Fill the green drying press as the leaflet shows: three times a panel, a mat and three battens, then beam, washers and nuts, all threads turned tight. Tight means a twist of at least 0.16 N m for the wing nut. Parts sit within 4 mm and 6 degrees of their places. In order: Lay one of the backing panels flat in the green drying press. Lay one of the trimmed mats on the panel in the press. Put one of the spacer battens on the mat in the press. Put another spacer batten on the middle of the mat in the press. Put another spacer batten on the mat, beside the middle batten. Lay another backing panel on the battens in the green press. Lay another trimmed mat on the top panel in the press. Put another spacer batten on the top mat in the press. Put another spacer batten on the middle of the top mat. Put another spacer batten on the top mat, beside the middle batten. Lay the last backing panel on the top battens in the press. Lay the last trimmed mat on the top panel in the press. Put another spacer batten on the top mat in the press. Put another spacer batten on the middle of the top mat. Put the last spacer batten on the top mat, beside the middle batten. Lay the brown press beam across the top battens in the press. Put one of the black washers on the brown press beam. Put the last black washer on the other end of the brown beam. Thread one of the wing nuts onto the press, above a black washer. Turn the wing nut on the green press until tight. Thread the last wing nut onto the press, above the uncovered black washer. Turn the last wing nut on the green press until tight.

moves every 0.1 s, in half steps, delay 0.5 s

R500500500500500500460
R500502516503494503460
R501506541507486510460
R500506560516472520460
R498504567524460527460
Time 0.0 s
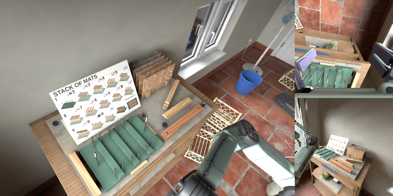C549 R539665276500600500438500421120e600636333

R495500566529454529460e545484556
R493498566533450528460
R495494566534450526460e539508558
R496494568534452526460e536522561
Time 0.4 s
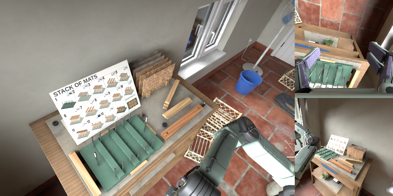C549 R539666283491599506447500415098e604635340

R495494570536454525460
R496490576538452525500
R497488580537452523500e555542572
R498488584538454525500e565552575
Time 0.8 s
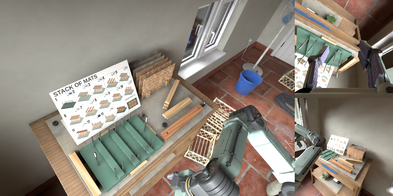C549 R538666298466592520480514403062e613634353

R497488586540456524500
R498486584540456524500
R501486585542456526500
R501488585542458526500
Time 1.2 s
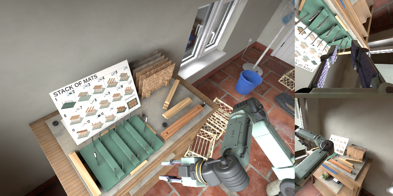C549 R537663314441576527509539408026e624640368

R503488584544458525500e610556546
R504488580544460525500e610558536
R505488578545462527500e603562525
R505490578545462527500e600562518
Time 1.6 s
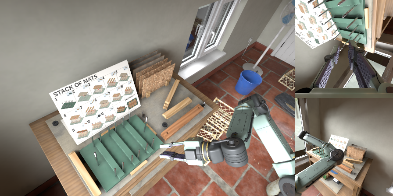C549 R536661332420555523526567431022e644650383

R507492569542464526500e587544507
R506496559540468524500e575520500
R505496546534474519500e557498497
R505496532525482514500e538488496
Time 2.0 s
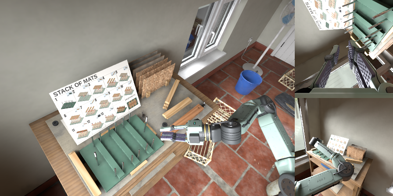C549 R537658350406532512527590466022e667663391

R503496518513490509500e522484496
Re508490498
hold
R499502498500500500500
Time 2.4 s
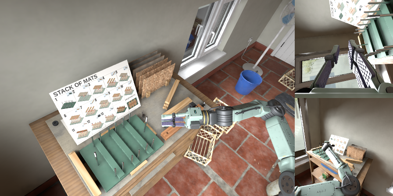C549 R538657364401513494513599502022e683668392

hold
R500500500
B503500498
B511501493
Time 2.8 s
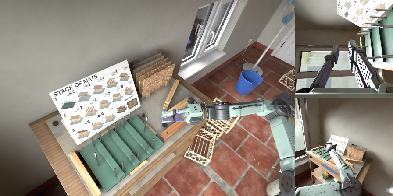C549 R538656365401511492510599506022e686666391

B521502486
B532503479
B541504472
B549504466
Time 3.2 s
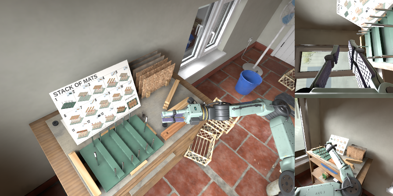C549 R538656366401511492510599506022e686666391

B557505461
B563505458
B565505456
B568504454
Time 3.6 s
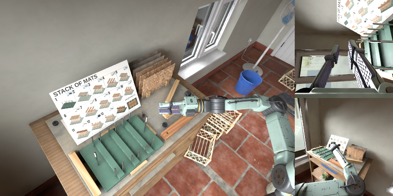C549 R534656383401511498510599505022e683666400

B568504454
B567505454
B561505458
B557504461
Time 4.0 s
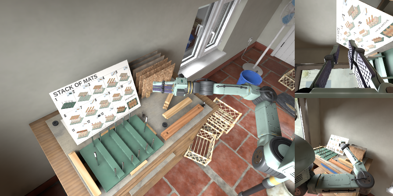C549 R528656420401511510511599504022e678666419

B550504466
B543504470
B534503476
B524502484
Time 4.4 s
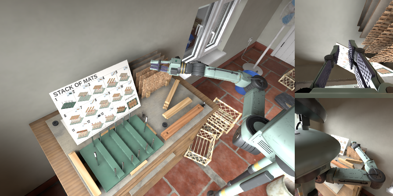C549 R527657462403511523512599502022e675666440

B513501491
hold
hold
hold
